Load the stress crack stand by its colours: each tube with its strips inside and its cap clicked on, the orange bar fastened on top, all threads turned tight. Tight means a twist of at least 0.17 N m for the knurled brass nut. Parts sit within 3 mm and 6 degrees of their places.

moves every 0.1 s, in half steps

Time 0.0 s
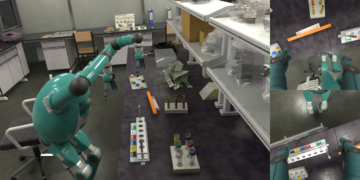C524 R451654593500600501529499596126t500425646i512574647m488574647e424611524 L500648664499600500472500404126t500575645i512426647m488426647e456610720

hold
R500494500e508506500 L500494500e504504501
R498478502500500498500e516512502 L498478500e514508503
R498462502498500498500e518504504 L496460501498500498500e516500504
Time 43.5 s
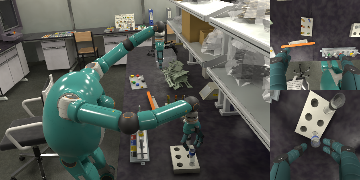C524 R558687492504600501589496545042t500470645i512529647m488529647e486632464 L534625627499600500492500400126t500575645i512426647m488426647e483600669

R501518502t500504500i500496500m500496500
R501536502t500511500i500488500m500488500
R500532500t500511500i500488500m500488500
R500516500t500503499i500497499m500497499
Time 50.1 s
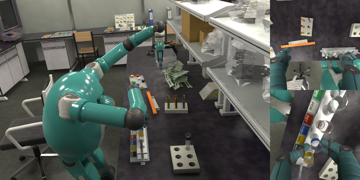C524 R495692550508600500589493545032t500475644i512525646m488524646e491635475 L534625627499600500492500400126t500575645i512426647m488426647e483600669

hold
Ri500502500
hold
hold
R500496500
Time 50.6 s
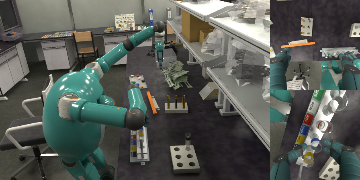C524 R495692551508600500589493545042t500470645i512529646m488529646e491635475 L534625627499600500492500400126t500575645i512426647m488426647e483600669

R500476500
R506456497
R532446484
R562450474
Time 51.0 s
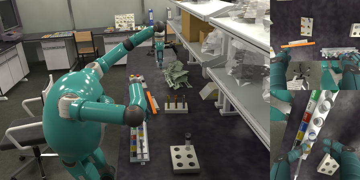C524 R500682548508600501589493545042t500470645i512529646m488529646e490630474 L534625627499600500492500400126t500575645i512426647m488426647e483600669

R581468464500500502500
R592486460
R596498458500500502500
R596504460
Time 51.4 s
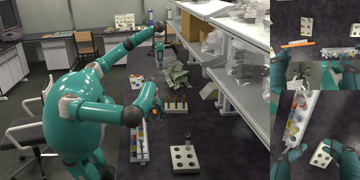C524 R520679540506600501589495546042t500470645i512529646m488529646e489628470 L534625627499600500492500400126t500575645i512426647m488426647e483600669

R594508460500500500500
R596510458500500502500
R594512458
R594514460500500500500e511500524
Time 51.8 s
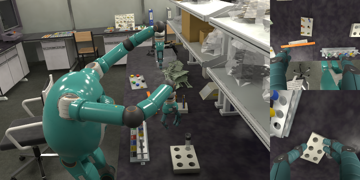C524 R541682530504600501589496545042t500470645i512529646m488529646e490629472 L534625627499600500492500400126t500575645i512426647m488426647e483600669

R594516460e514500532
R588518463500500500500e515506540
R566522472e513508538
R543522483
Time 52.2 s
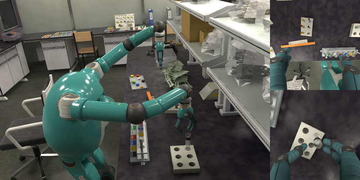C524 R557686523503600502589497545042t500470645i512529646m488529646e493630480 L534625627499600500492500400126t500575645i512426647m488426647e483600669

R521514491
R506504497
hold
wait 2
R500502502
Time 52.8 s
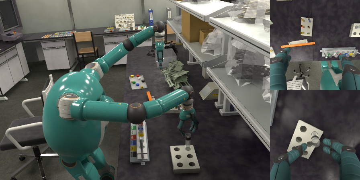C524 R559687522504600501589496545042t500470645i512529646m488529646e493631482 L534625627499600500492500400126t500575645i512426647m488426647e483600669

R500518502t500508500i500491500m500492500
R500534502t500511500i500489500m500489500
R500532502t500511500i500488500m500489500
R500518500t500503499i500497499m500498499
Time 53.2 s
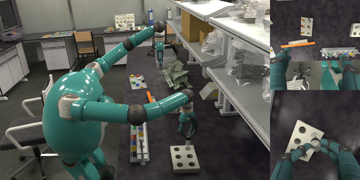C524 R559693523504600501589496545023t500480645i512520646m488520646e493634482 L534625627499600500492500400126t500575645i512426647m488426647e483600669

R500506500t500514495i500490497m500490497
R500506500t500526487i500481492m500481492
Rt500532482i500475489m500475489
R500498498t500530483
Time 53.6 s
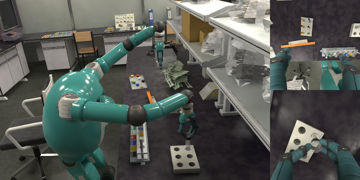C524 R559693523504600501589496545019t500483644i512518646m488519645e493634482 L534625627499600500492500400126t500575645i512426647m488426647e483600669

R500478498i500474489m500474489
R500450500t500529484
R492418501
R478404501
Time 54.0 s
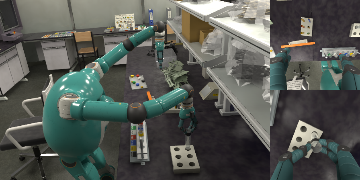C524 R558683523504600501589496545018t500483644i512518646m488519645e493629481 L534625627499600500492500400126t500575645i512426647m488426647e483600669

R452408500e485450464
R427428501e477460445
R407456500e470478434
R393484502500500500500e467494431
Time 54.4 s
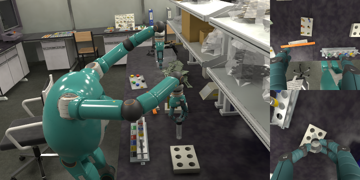C524 R544667523504600501589495546018t500483644i512518646m488519645e488621470 L534625627499600500492500400126t500575645i512426647m488426647e483600669

R389498502e464498435
R389514502
R389522502502502500500
R391524502
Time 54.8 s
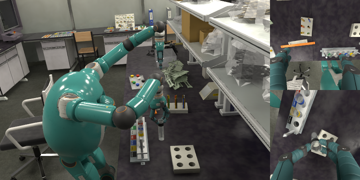C524 R519669523506600501589494545018t500483644i512518646m488519645e481622457 L534625627499600500492500400126t500575645i512426647m488426647e483600669

R393528502
R397530503
R419532502
R445530501500498500500
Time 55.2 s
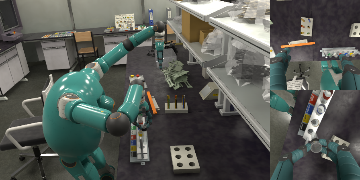C524 R498675524507600501589493545018t500483644i512518646m488519645e476624450 L534625627499600500492500400126t500575645i512426647m488426647e483600669

R474518501
R492506501
hold
hold
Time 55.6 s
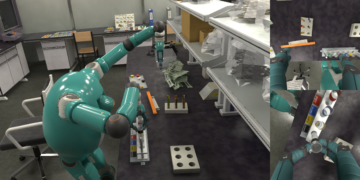C524 R495677524507600501589493546018t500483644i512518646m488519645e475625450 L534625627499600500492500400126t500575645i512426647m488426647e483600669

R500506500504500503500
R500512498
R502516498
R500522500502500500500e496506497
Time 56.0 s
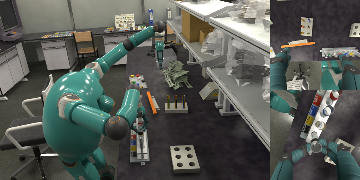C524 R495680524506600503589493545018t500483644i512518646m488519645e474627449 L534625627499600500492500400126t500575645i512426647m488426647e483600669

R500534502
R500542500
R500542500
R500534500
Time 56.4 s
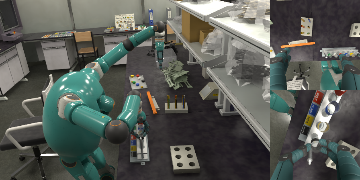C524 R495689524506600504589493545018t500483644i512518646m488519645e474631448 L534625627499600500492500400126t500575645i512426647m488426647e483600669

R500526500
R500516500
R500508500
hold
hold
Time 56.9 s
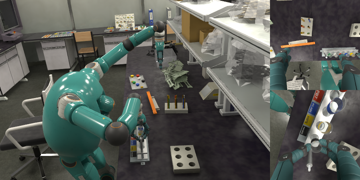C524 R495692524506600504589493545018t500483644i512518646m488519645e474633448 L534625627499600500492500400126t500575645i512426647m488426647e483599669

hold
L502502500500496500500
L502504500500492500500
L504508501500486500500
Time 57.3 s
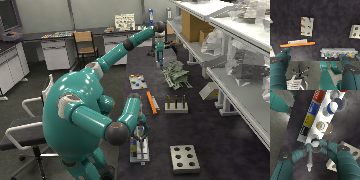C524 R495692524506600504589493545018t500483644i512518646m488519645e474633448 L535626627499600500496500400126t500575645i512426647m488426647e483600669

L506510503500480500500
L508512503500474500500e504510501
L508516503500468500500e506514501
L510520503500464500500e508518501
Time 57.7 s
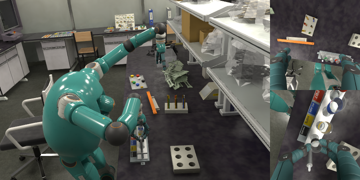C524 R495692524506600504589493545018t500483644i512518646m488519645e474633448 L536629628499600500518500402126t500575645i512426647m488426647e484602670

L512522504500458500500e506518503
Rt500528485i500474488 L512524504500452500500e506518503
L511526506500448500500e503520504
L513528506500444500500e504520503
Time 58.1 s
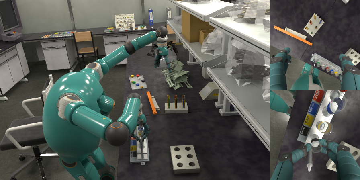C524 R495692524506600504589493545018t500483644i512518646m488519645e474633448 L539635629499600500553500415126t500575645i512426647m488426647e485606670

L513530506500440500500e504522503
L513534508500438500500e506522503
L513536508500436500500e505526505
L513536510500434500500e503528506
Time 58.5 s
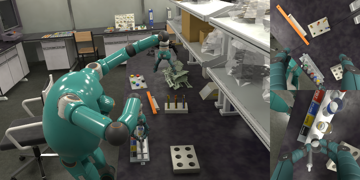C524 R495692524506600504589493545018t500483644i512518646m488519645e474633448 L542642631500600500586500449126t500575645i512426647m488426647e486611671

L513536510500430500500e503526504
L513536510500428500500e501526504
L511538511500430500500e501528506
L511540511500430500500e501528506
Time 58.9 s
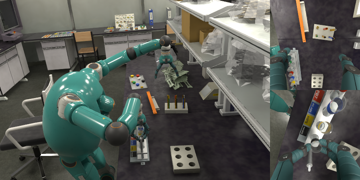C524 R495692524506600504589493545018t500483644i512518646m488519645e474633448 L544650633500600500600500501126t500575645i512426647m488426647e487617672

L511540511500430500500e501528504
L511536511498430500500e501526504
L508536513498430500500e499526506
L506536513500432502500e497526506
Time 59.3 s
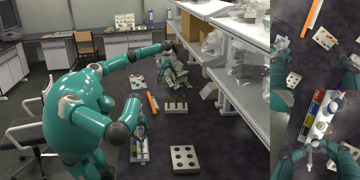C524 R495692524506600504589493545018t500483644i512518646m488519645e474633448 L546659636500600499585500552126t500575645i512426647m488426647e487623673

L507532511500438500500e497524504
L505534511500440500500e497524506
L504532513500444500500e497522506
L504530513500448502500e497520504
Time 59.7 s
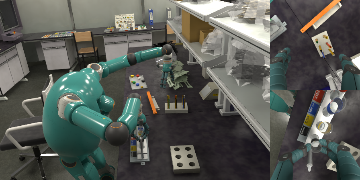C524 R495692524506600504589493545018t500483644i512518646m488519645e474633448 L547666638500600500555500584126t500575645i512426647m488426647e486628675

L503524510500452500500e497518504
L503522508500456500500e497516504
L501522506500462500500e497514504
L501518506500470500500e498512502
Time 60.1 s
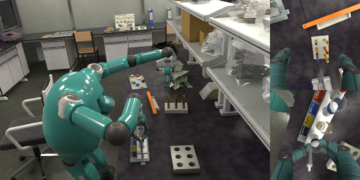C524 R495692524506600504589493545018t500483644i512518646m488519645e474633448 L548671640500600500526500597126t500575645i512426647m488426647e485632675

L501514506500476500500e498510502
L501510506500480500500e498508502
L499510504500486500500
L500504502500492500500
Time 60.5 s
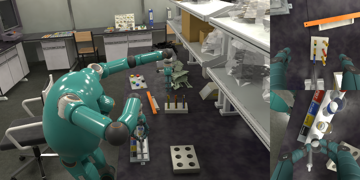C524 R495692524506600504589493545018t500483644i512518646m488519645e474633448 L548673641500600500512500599126t500575645i512426647m488426647e485634676

hold
hold
Rt500522490i500479491m500480492 L500506500t500496500i500504500m500504500
Rt500508498i500493498m500493498 L500512502t500488500i500512500m500512500e497496504
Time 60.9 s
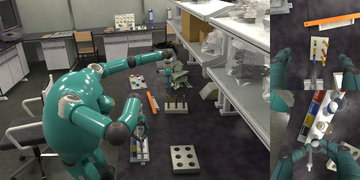C524 R495692524506600504589493545019t500483644i512518646m488519645e474633448 L548674641500600500512500599126t500572646i512429647m488429647e485634676

Rt500499500i500501500m500501500 L500516502t500488500i500512500m500512500e495492505
R502498500t500498500i500502500m500502500 L500514502t500490500i500511500m500511500e497494506
R500478498t500497499i500503500m500503500 L500516502t500493500i500511500m500511500e497500504
R499454492t500497500i500504500m500504500 L499518504502500500500t500494500i500511500m500511500
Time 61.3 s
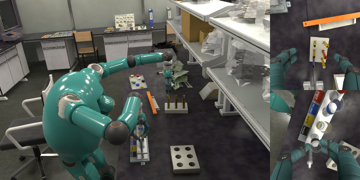C524 R495689523506600504589493545025t500479644i512521646m488522646e474632448 L548677642500600500512500599098t500559646i512444647m488444647e484634677

R500438466t500492500i500509500m500508500 L498518502t500495500i500511500m500511500
R498438435498500502500t500492501i500507500 L498528500t500494500i500511500m500511500
R497438417m500504500 L500530500t500493500i500511500m500511500
R496442411498500502500t500497501m500502501 L500530500500502502500t500492500i500511500m500511500
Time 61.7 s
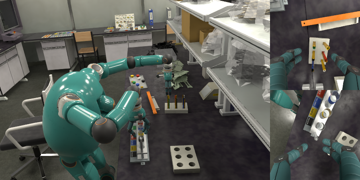C524 R494675509505600503589494545040t500471645i512528646m488529646e464623440 L547683642500600501512500599077t500552646i512457647m488457647e483635677

R496444409497500504500t500498501 L500528500t500491500i500512500m500512500
R496446409 L500528500t500491500i500512500m500512500
R496446409499500504500 L498524502t500491500i500512500m500512500
R498448409 L500518500t500491500i500513500m500513500
